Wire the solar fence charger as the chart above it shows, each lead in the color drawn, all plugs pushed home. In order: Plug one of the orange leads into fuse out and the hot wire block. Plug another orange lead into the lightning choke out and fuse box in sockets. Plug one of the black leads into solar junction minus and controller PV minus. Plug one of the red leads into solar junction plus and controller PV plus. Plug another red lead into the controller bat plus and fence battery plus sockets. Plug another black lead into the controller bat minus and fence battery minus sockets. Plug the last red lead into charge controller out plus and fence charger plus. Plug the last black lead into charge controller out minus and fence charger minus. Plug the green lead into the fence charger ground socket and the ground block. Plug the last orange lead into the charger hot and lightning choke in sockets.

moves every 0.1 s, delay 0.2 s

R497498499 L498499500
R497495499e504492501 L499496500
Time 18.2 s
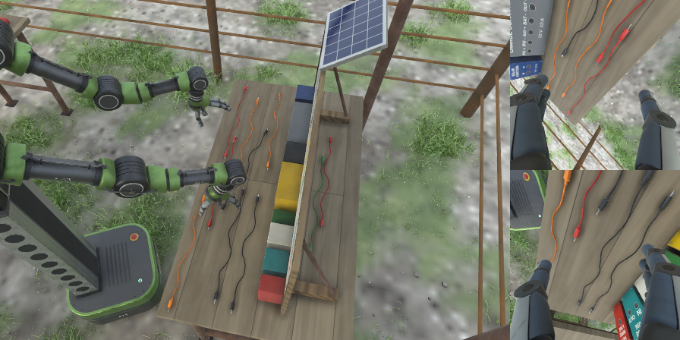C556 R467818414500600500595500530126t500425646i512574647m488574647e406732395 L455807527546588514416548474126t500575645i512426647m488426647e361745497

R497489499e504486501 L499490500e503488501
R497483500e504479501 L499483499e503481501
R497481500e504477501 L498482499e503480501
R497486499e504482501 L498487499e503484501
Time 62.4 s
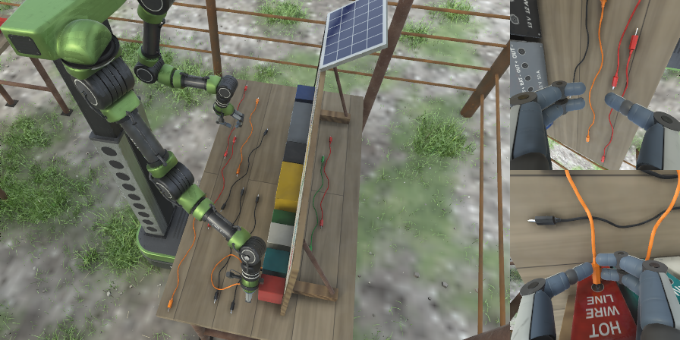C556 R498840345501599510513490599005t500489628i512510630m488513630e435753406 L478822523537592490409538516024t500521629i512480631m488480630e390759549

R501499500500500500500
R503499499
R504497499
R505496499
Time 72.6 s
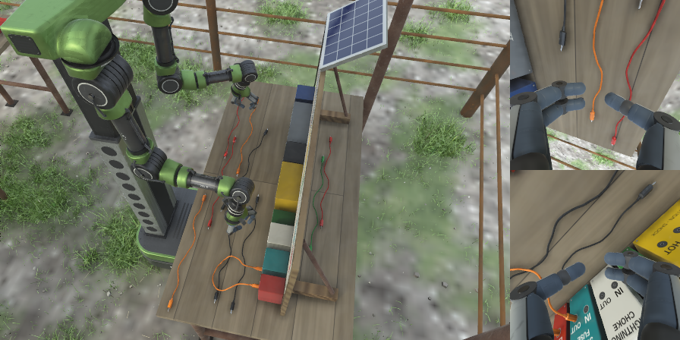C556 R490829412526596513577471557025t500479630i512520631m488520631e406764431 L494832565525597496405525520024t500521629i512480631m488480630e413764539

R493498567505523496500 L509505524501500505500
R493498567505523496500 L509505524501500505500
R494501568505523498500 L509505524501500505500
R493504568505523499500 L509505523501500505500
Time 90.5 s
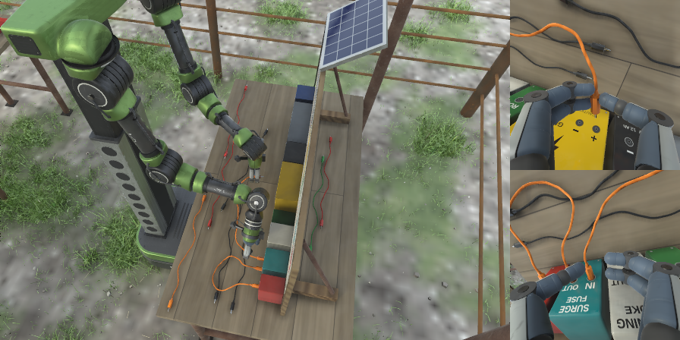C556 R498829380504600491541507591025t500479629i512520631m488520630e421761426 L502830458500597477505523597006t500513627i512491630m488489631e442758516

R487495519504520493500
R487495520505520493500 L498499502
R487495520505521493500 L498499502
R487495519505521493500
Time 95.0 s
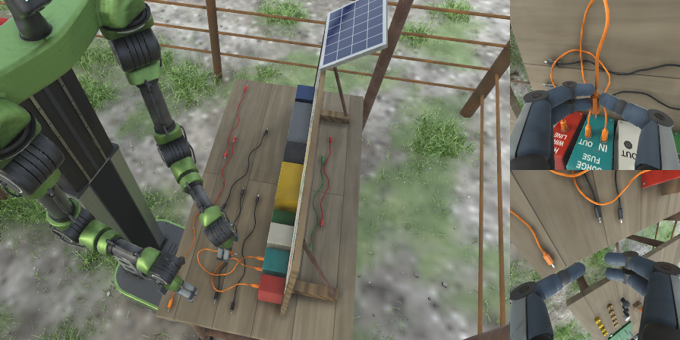C556 R443821333538591482584458466025t500479629i512520631m488520630e358763373 L476829373495597477525524594006t500513627i512491630m488489631e430759442

L511500507
L527501518
L541502528
L546503532
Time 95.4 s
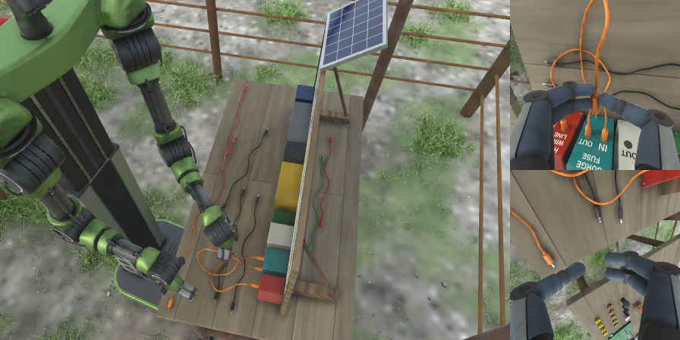C556 R442822332538591483584458465025t500479629i512520631m488520630e358763373 L479829374495597477525523594006t500513627i512491630m488489631e431758442

L544506529499500500500
L538510523
L528515514
L519518507
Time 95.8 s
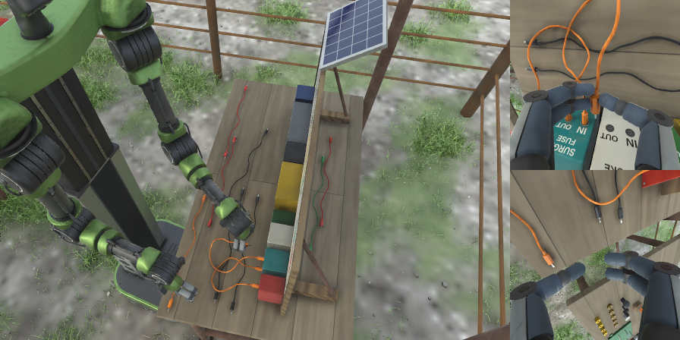C556 R443822332538591482584458465025t500479629i512520631m488520630e358763373 L493831384494597476525524594006t500513627i512491630m488489631e436758444

L511517502
L507514500
L504509500
hold
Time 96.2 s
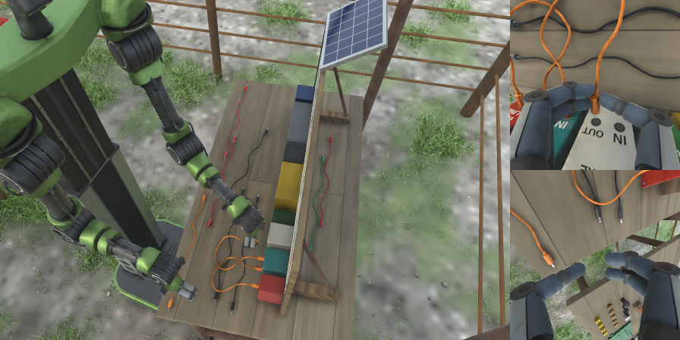C556 R442822332538591482584458465025t500479629i512520631m488520630e358763373 L500838386494597476525524594006t500513627i512491630m488489631e440756442

L500502501
hold
hold
hold
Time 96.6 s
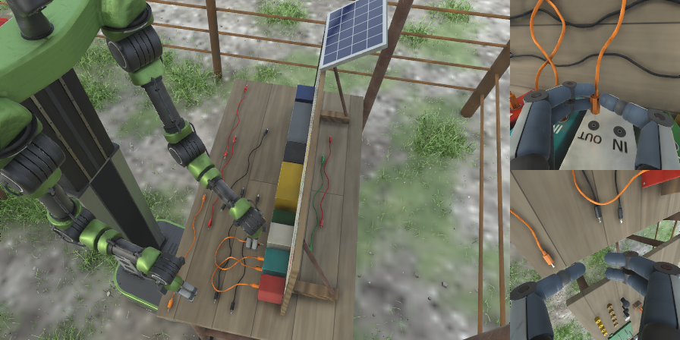C556 R443822332538591482584458465025t500479629i512520631m488520630e358763373 L501839386495597476525524594006t500513627i512491630m488489631e441756441

hold
hold
hold
L499499500
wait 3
L503499499
L507499498
L510499498
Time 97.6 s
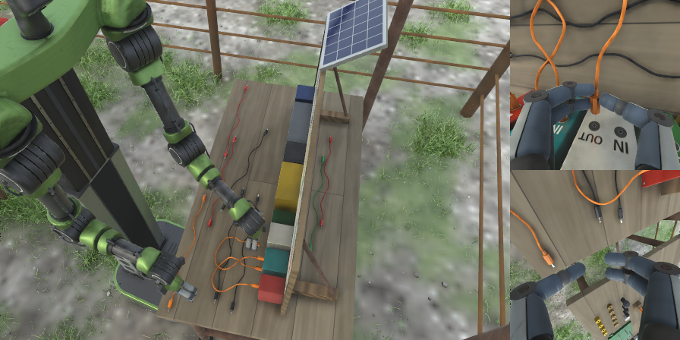C556 R442822332538591482584458465025t500479629i512520631m488520630e358763373 L501839386495597476525524594006t500513627i512491630m488489631e441755441

L509499498
L508500499
L507499499
L506499500
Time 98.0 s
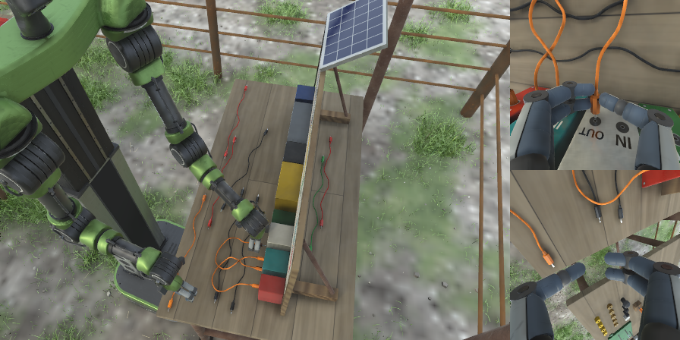C556 R443822332538591482584458465025t500479629i512520631m488520630e358763373 L504839385495597476525524594006t500513627i512491630m488489631e444754439

L505499500
L504499500
hold
hold
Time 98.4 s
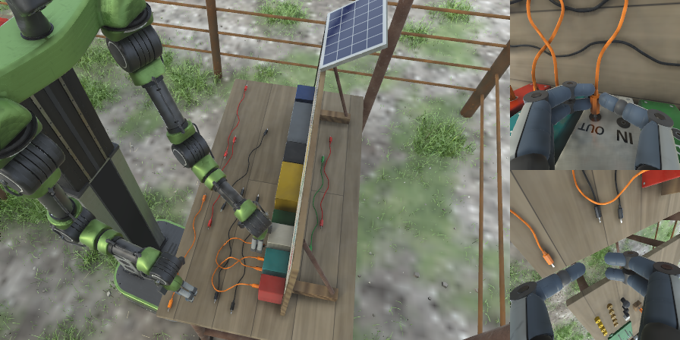C556 R442822332538591482584458465025t500479629i512520631m488520630e358763373 L506839384495597477525524594006t500513627i512491630m488489631e445753438

hold
hold
hold
L504499500t500491496i500508496m500509495
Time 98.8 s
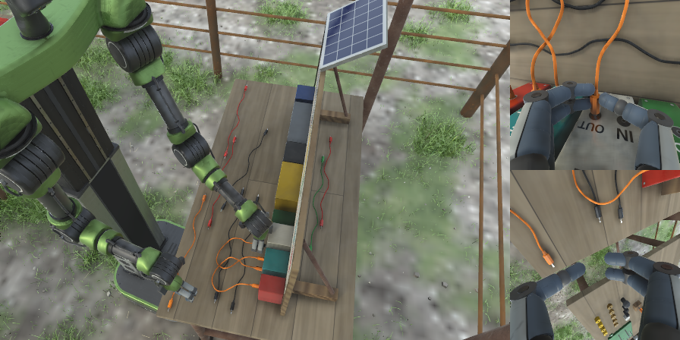C556 R442822332538591482584458465025t500479629i512520631m488520630e358763373 L506839384495597477525524594006t500513627i512491630m488489631e446753438

L509499499t500489494i500509495m500511494
L512499498500500500500
L513498497i500510495
L513498497
L513498498
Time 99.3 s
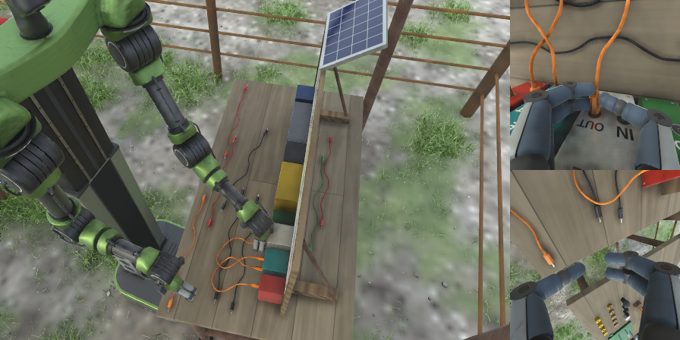C556 R442821332538591482584458465025t500479629i512520631m488520630e358763373 L508839384495597477525524594005t500512627i512491630m488489631e448751436

hold
hold
hold
hold
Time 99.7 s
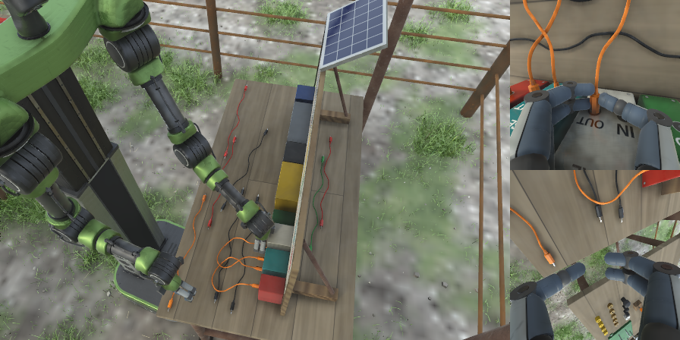C556 R442821332538591482584458465025t500479629i512520631m488520630e358763373 L508839384496597477525523594005t500512627i512491630m488489631e448751436

hold
R502501504501501500500 L505498500t500491495i500508495m500510494
R502501506502502500500 L500499501500500500500t500498499i500500498m500502497
R501502508502503500500 L499499502t500506502i500492500m500494499
R500501509502503500500 Lt500509502i500489500m500492499
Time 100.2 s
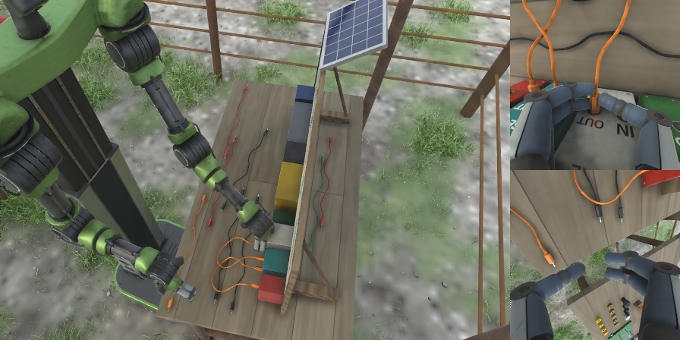C556 R442822333538591483584458465025t500479629i512520631m488520630e358763373 L508839384497597477525523594005t500512627i512491630m488489631e447752437

R499501509 Lt500509503i500489501m500492500
R498500509502502500500 L498497502t500505501i500494500
R498501509502503500500 L495486507i500498500m500498500
R498501509502503500500 L492475513499498501500
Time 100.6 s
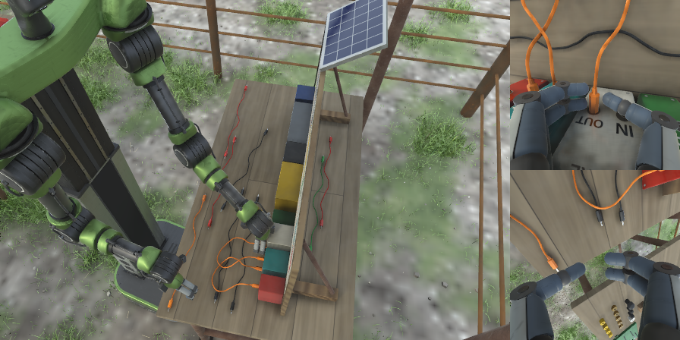C556 R442822336537591484583460461025t500479629i512520631m488520630e357762373 L508839385497597477525523594024t500521630i512480631m488480631e446752437

R499501509502503500500 L490473524498491500500
R499501509502503500500 L489480533498484499500
R499501509502503500500 L491488539498479498500
R498501509502503500500 L493493540498477498500
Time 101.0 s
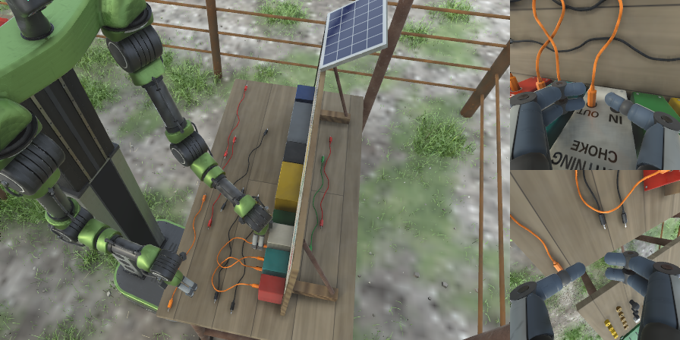C556 R442823338536592485581461456025t500479629i512520631m488520630e356762373 L505831391500597475517524595025t500522629i512480630m488480630e439757445

R499501509502502500500 L494495540498477498500
R499502509503502500500 L494496540498477498500
R499502509503503500500 L494497540498477497500
R498501508 L494497540499477497500
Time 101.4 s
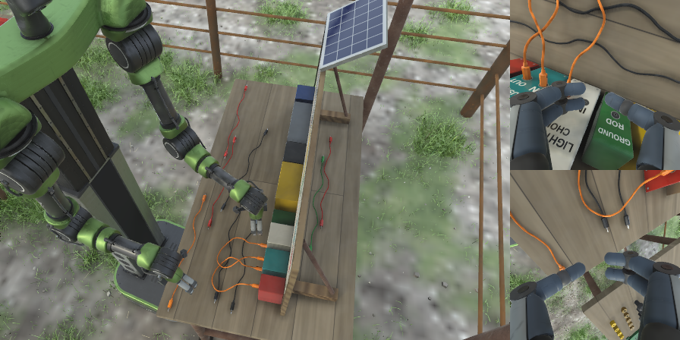C556 R442823341536592486580462453025t500479629i512520631m488520630e355762373 L503829403508596474494526596025t500522629i512480630m488480630e431761455

R498501508502503500500 L494496539498477497500
R498501508502503500500 L494496539498477497500
R499501509502503500500 L494496539498477497500
R499501509502503500500 L494496539498477498500
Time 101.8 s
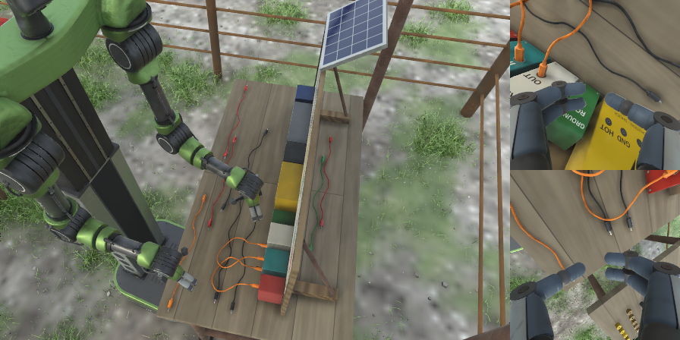C556 R441824344535593487578463450025t500479629i512520631m488520630e354762373 L502828417519595476469529590025t500522629i512480630m488480630e423763462

R499501509502502500500 L494496539498477497500
R499501508503503500500 L494496539498477497500
R499501508 L494496539499476497500
R498501508502503499500 L494496537499477498500
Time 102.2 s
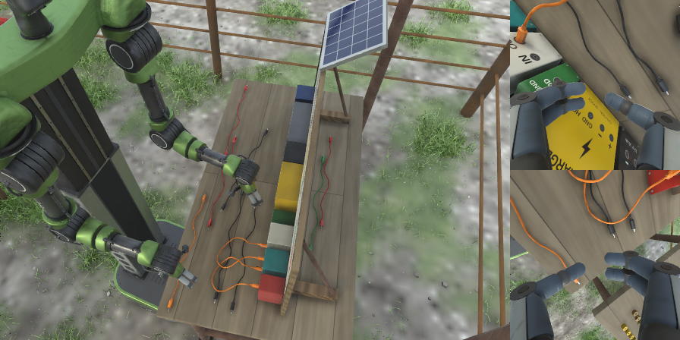C556 R441825347534593488576465446025t500479629i512520631m488520630e354762373 L500827432530593480444534575025t500522629i512480630m488480630e415764468

R498501507502502499500 L495497532499481498500
R499501505 L496497525499485498500
R499501503501501500500 L497498516499491498500
R499500502 L498499508500495499500
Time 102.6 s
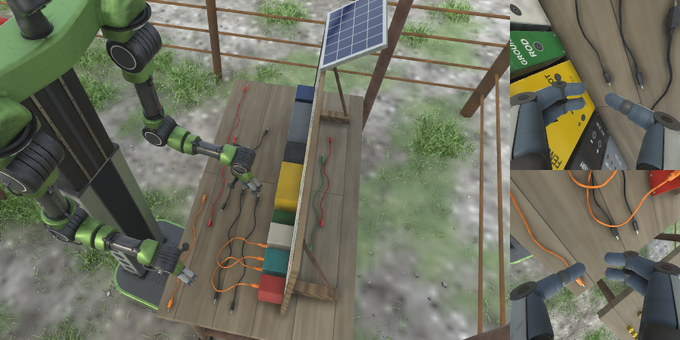C556 R441825350535593490575466443025t500479629i512520631m488520630e353762373 L498826444536592487428536559025t500522629i512480630m488480630e409764470

L499500503500498500500
hold
hold
hold
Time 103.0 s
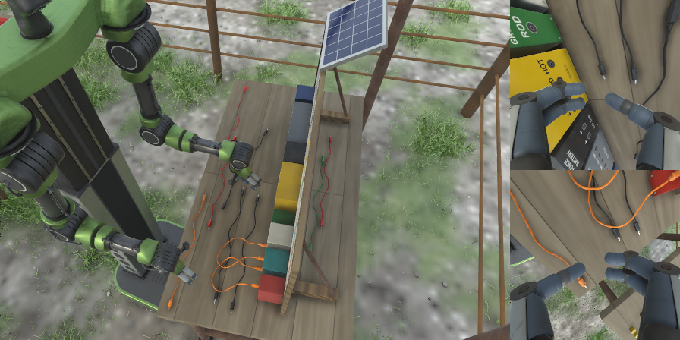C556 R441825350534593490574466442025t500479629i512520631m488520630e353762373 L498826446537592488425537555025t500522629i512480630m488480630e408764470

hold
hold
R499500500
R499500499
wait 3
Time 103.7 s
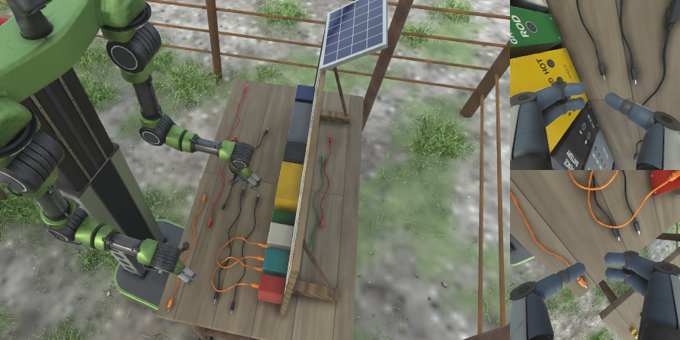C556 R441825350534593490574466442025t500479629i512520631m488520630e353762373 L498826446537592488425537555025t500522629i512480630m488480630e409764470

hold
B500505502
B498515506
B497527511
B496538515
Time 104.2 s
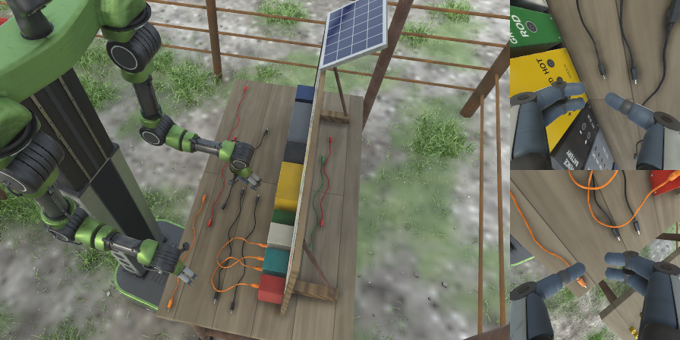C556 R441826351534593490575466442025t500479629i512520631m488520630e354762375 L498825447537592489425537555025t500522629i512480630m488480630e409764473

B495547518
B493554520
B493559522
B492562524
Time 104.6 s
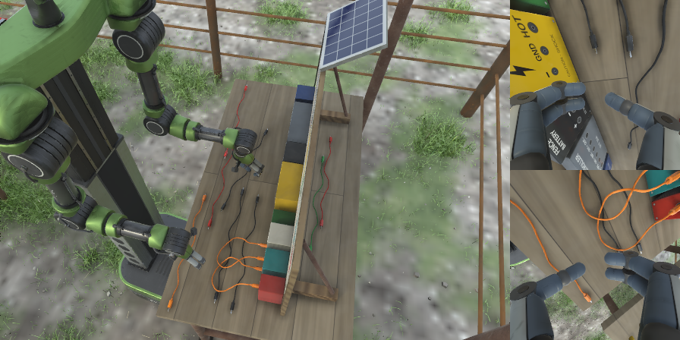C556 R451825375535593492578466447025t500479629i512520631m488520630e362762392 L502826474538592491422537551025t500522629i512480630m488480630e411764493

R498500499 B492562525
B492561524
B493558523
L499499500 B494552521
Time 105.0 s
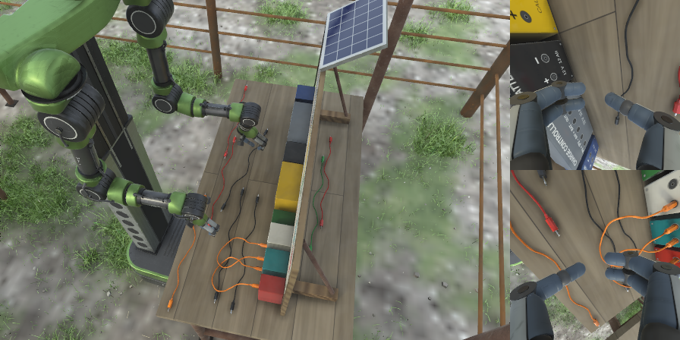C556 R461825407535593494581466452025t500479629i512520631m488520630e371762418 L505826509538592493419537545025t500522629i512480630m488480630e413764522

B495545518
B496537514
B497527510
B498515506
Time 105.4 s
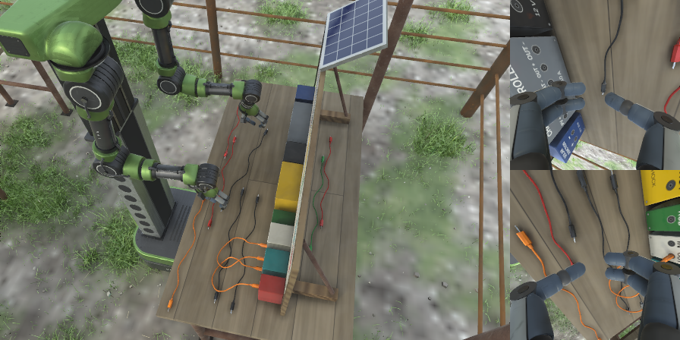C556 R467825432536593496584466457025t500479629i512520631m488520630e377762437 L506826537538592495416537541025t500522629i512480630m488480630e413764543

hold
hold
hold
hold
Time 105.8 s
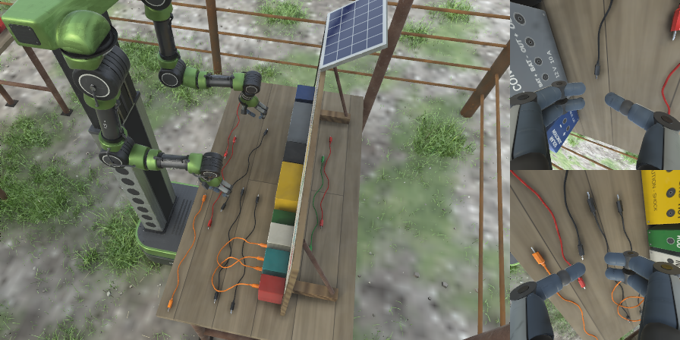C556 R468825436536593496584466458025t500479629i512520631m488520630e377762441 L505826542539592496416537540025t500522629i512480630m488480630e413764547

hold
hold
hold
hold
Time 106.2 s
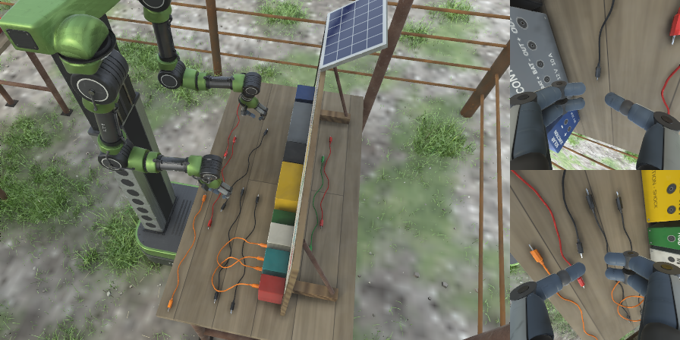C556 R468826435536593497584466458025t500479629i512520631m488520630e377762441 L505825541539592496416537540025t500522629i512480630m488480630e413764547

hold
R499516498501500505500 L512515498501500506500
R499530498501500510500 L524531497501500512500
R500536498501500512500 L529536497501500514500
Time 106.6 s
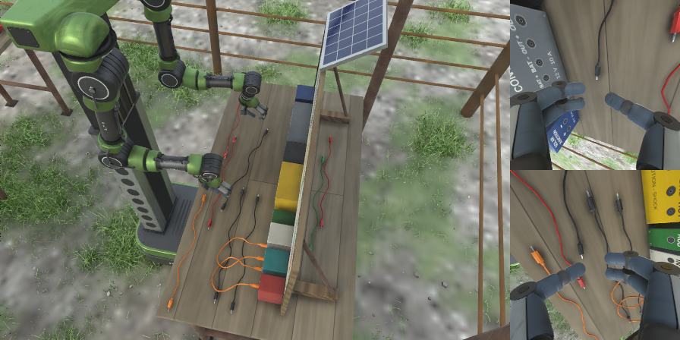C556 R468826435535593497584467458025t500479629i512520631m488520630e378762441 L505826541538592496416537540025t500522629i512480630m488480630e415764547

R501530499500500510500 L524529498501500512500
R500519499500500506500 L514517499501500508500
R498509500500500503500 L506508500
hold
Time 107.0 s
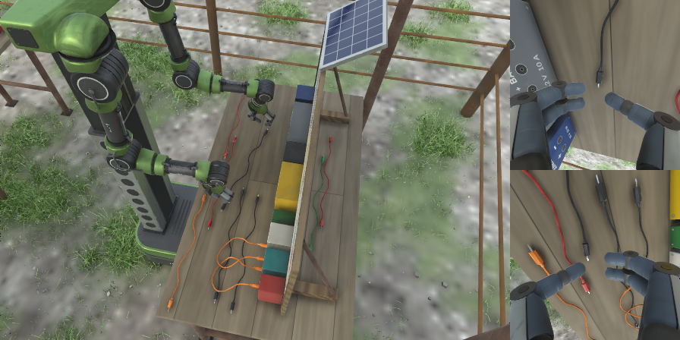C556 R468838435523597497588478458025t500479629i512520631m488520630e386763440 L515838540523597497411522540025t500522629i512480630m488480630e433763545

R497500500
hold
hold
hold
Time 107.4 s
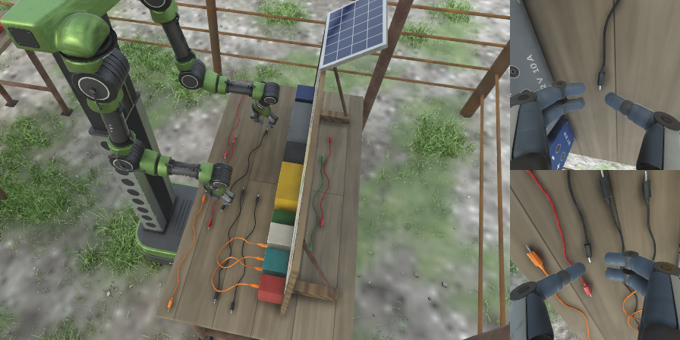C556 R467839435522598497588479458025t500479629i512520631m488520630e387763440 L515838540522598497411521540025t500522629i512480630m488480630e434762545

hold
hold
R499499500
hold
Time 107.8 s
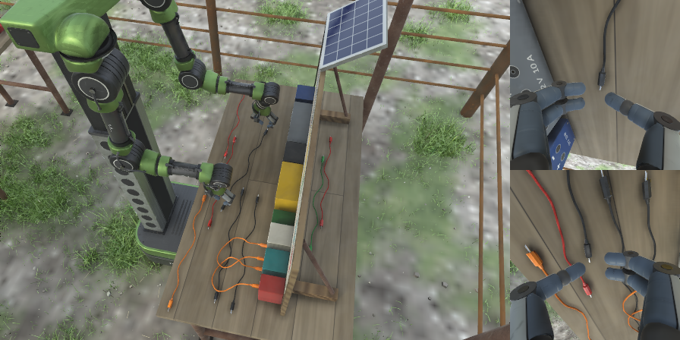C556 R468839435522598497588479458025t500479629i512520631m488520630e387763440 L515839540522598497411521540025t500522629i512480630m488480630e435762545

hold
hold
hold
R501513504501499506500 L499513498501500506500
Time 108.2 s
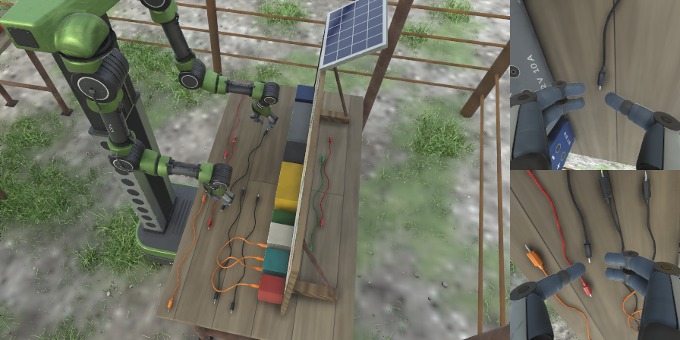C556 R468839435522598497588479458025t500479629i512520631m488520630e387763440 L515839540522598497411521540025t500522629i512480630m488480630e434762545

R502526507501499511500 L498526497501500512500
R503534508501498514500 L498534496501500515500
R503533507501499513500 L498533496501500513500
R501527505501499509500 L498527497501500509500
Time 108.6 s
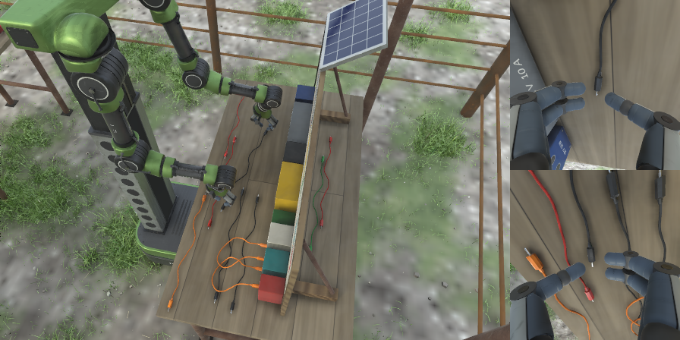C556 R468846436512599498590488459025t500479629i512520631m488520630e395764438 L514846539511599498409511540025t500522629i512480630m488480630e443760543

R498521503 L497520499
R497514502 L497514500
R497510501 L497510500
R498506500 L498505500
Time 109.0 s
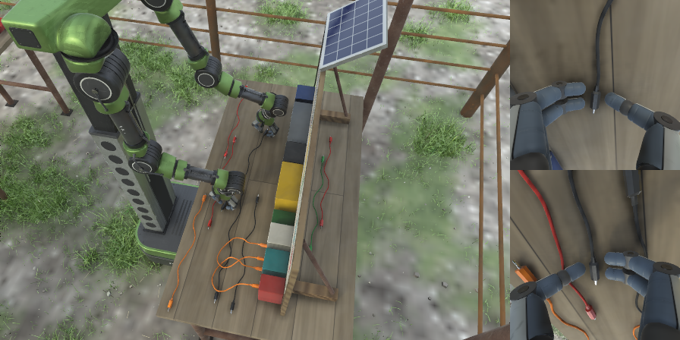C556 R469854438504600499591496459025t500479629i512520631m488520630e403764438 L514854539503600499409503540025t500521629i512480630m488480630e452757542

L499505500
Rt500497503
R501504499 Lt500502503
Rt500496504
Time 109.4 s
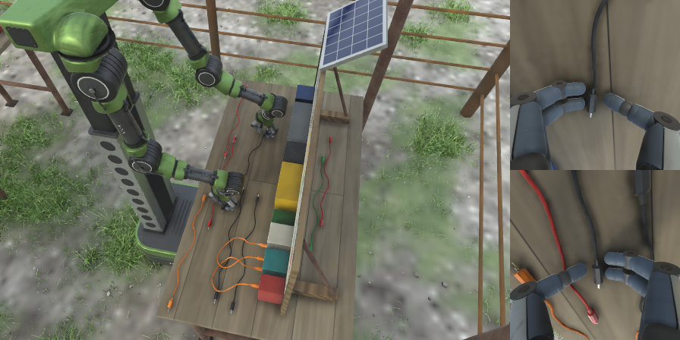C556 R468855438504600499591496459022t500481627i512520631m488520630e404763438 L513855539503600499409503540023t500519627i512480630m488480630e454757542

Lt500503504
Rt500495505 Lt500503504
Rt500500504i500496500m500496500 Lt500499503i500504500m500504500
Rt500502502i500495500m500495500 Lt500497502i500505500m500505500
Rt500503502i500495500
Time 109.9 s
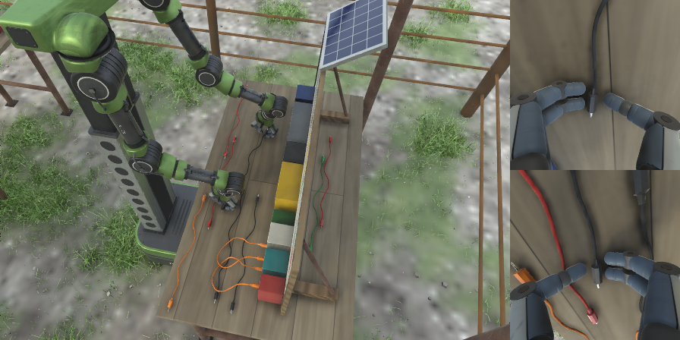C556 R468855438503600499591497459022t500481628i512520631m488520630e404763438 L513855539503600499409503540022t500519628i512480630m488480630e454757542

Rt500503502i500495500m500495500 Lt500497501i500505500m500505500
Rt500503502i500495500m500495500 Lt500497502i500505500m500505500
Rt500502502i500495500m500495500 Li500505500m500505500
Rt500502502i500495500m500495500 Lt500498502i500505500m500505500
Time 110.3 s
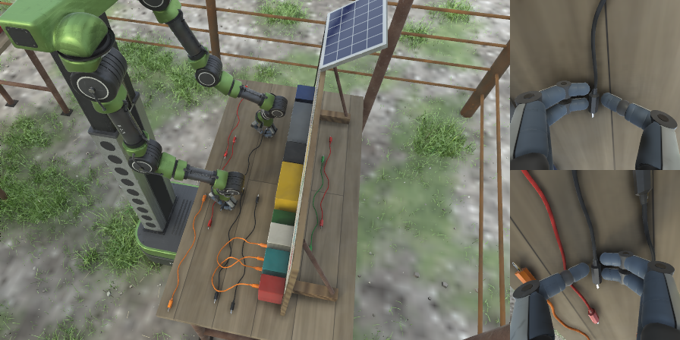C556 R468855438503600499591497459012t500485627i512514631m488514630e404764438 L513855539503600499409503540012t500515627i512486630m488486630e454757542

Rt500497502i500495500m500501500 Lt500503502i500505500m500499500
Rt500498502i500499500m500499500 Lt500502502i500500499m500501500
Rt500503499i500497498m500496498 Lt500497499i500503498m500504498
Rt500508497i500494496m500492496 Lt500492496i500506496m500508496
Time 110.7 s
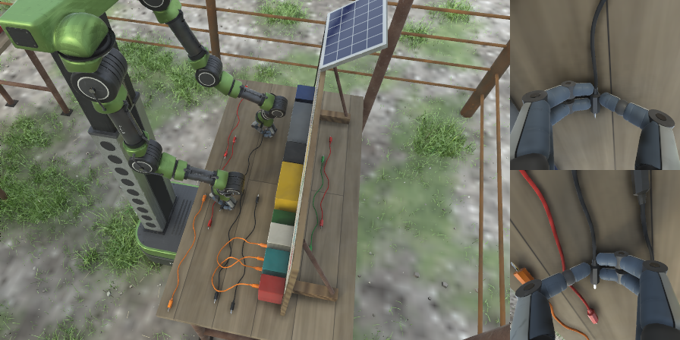C556 R468855438504600499591496459009t500485627i512510631m488512631e404764438 L514855539503600499409503540009t500515628i512490631m488488631e454757542

Rt500511495i500492495m500490495 Lt500489495i500508496m500510495
Li500508496
hold
hold
